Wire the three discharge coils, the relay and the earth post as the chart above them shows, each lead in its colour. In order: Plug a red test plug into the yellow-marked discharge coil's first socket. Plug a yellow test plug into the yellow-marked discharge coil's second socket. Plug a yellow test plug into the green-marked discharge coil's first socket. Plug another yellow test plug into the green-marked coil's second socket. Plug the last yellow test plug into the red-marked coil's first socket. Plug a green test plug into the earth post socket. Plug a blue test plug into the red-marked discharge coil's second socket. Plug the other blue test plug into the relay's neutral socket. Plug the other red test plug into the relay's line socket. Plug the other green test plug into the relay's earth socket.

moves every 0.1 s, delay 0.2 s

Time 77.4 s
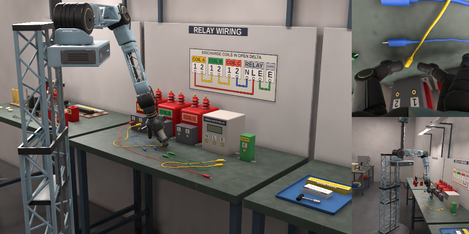C514 R482682842531593518461495592032t500471658i530625657m500526660r470625657e423509851

R500505500
hold
hold
R499504500t500500501m500499500
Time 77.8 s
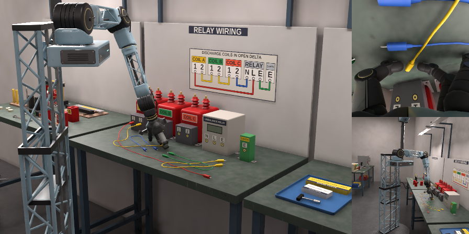C514 R482685842531593518461495592031t500472657i530625657m500526660r470625657e423513851

R499505500t500504501m500495500
hold
R499505501m500495500
Rm500495500
hold
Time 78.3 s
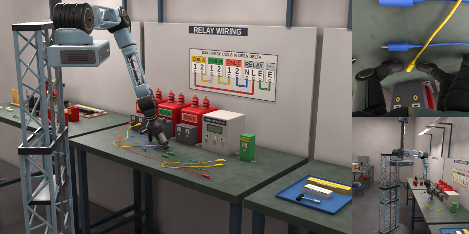C514 R482685842531593518461496592024t500475656i530625656m500522660r470625657e423513851

Rt500502502m500495501
Rt500502502m500495501
Rt500503502m500495500
Rt500503502m500495500
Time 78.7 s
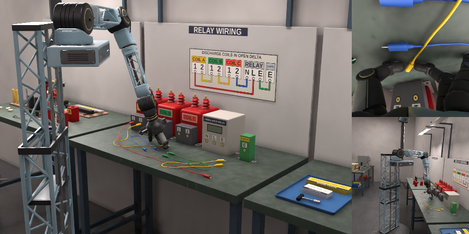C514 R482685842531593517461496592019t500476656i530625656m500518660r470625657e423513851

Rt500503501m500495500
Rt500503501m500495500
Rt500506498i500496503m500489493r500498502
Rt500514493i500493506m500478484r500495505
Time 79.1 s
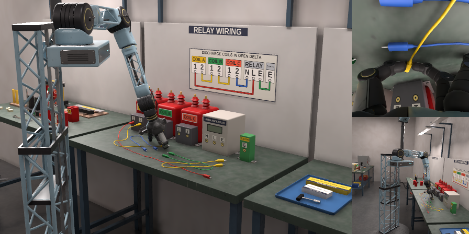C514 R482685842531593518461495592010t500479656i530625656m500512660r470625657e423513851

Rt500520488i500493506m500470475r500491507
Ri500493506m500471477r500492507
R499503501t500521489i500493506m500469477r500492506
R499501500i500492506r500492506
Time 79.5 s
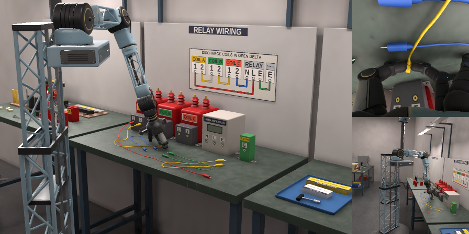C514 R482686842531593518461495592007t500480656i530624658m500510658r470618663e424513851

R498498500t500521488m500468476r500492505
R497490500501500500500i500492506m500468475r500492505
R495480500501499500500i500492506m500468474r500494504
R492468503503496501500t500519488i500492505m500469476r500493504
